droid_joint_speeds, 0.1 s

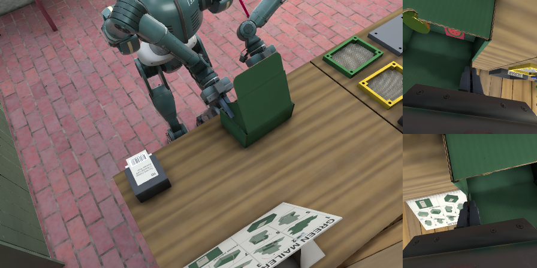R joints 133 -1 -142 118 -141 56 141, 525 -28 123, 88 9 -48, -10 100 0, 2. L joints 120 43 -123 130 -137 72 105, 503 176 136, 79 7 -61, -9 100 0, 2. Torso joints 309. Base. Camera 1036 -368 957, -50 21 -84, 51 85 -9

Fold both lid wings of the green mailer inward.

[0.00, 0.00, 0.00, 0.00, 0.01, 0.00, 0.00, 1.00, -0.01, -0.01, -0.01, 0.02, -0.05, 0.03, 0.02, 1.00, -0.001, 0.000, 0.000, 0.00]
